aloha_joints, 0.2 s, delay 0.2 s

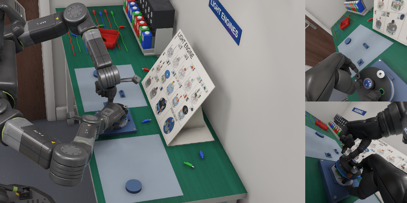R joints 110 58 -120 131 -2 -24 91, 465 -72 61, 36 40 -84, 56 63 54, 29, tips 15 17 124, 15 77 125, 7 44 75, -10 40 66, -21 39 60. L joints 120 -2 -109 85 102 -110 164, 461 11 83, 0 1 -100, -12 -99 -1, 11, tips 16 -29 124, 16 -66 125, 6 -44 72, -10 -40 66, -22 -40 59. Torso joints 179. Base. Camera 164 -1469 1246, 24 76 -60, 97 -25 8
[2.095, -0.032, -1.898, 1.490, 1.789, -1.916, 2.854, 0.12, 0.016, -0.029, 0.124, 0.016, -0.066, 0.125, 0.006, -0.044, 0.072, -0.010, -0.040, 0.066, -0.022, -0.040, 0.059, 1.923, 1.008, -2.088, 2.284, -0.040, -0.411, 1.590, 0.30, 0.015, 0.017, 0.124, 0.015, 0.077, 0.125, 0.007, 0.044, 0.075, -0.010, 0.040, 0.066, -0.021, 0.039, 0.060, 0.179, 0.000, 0.000, 0.000]

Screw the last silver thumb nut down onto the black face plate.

[2.096, -0.032, -1.897, 1.490, 1.788, -1.915, 2.852, 0.08, 0.015, -0.028, 0.124, 0.016, -0.058, 0.125, 0.006, -0.044, 0.074, -0.010, -0.040, 0.065, -0.021, -0.039, 0.060, 1.926, 1.002, -2.096, 2.281, -0.033, -0.410, 1.587, 0.28, 0.015, 0.017, 0.124, 0.015, 0.072, 0.125, 0.006, 0.044, 0.075, -0.010, 0.041, 0.066, -0.021, 0.039, 0.060, 0.179, 0.000, 0.000, 0.000]
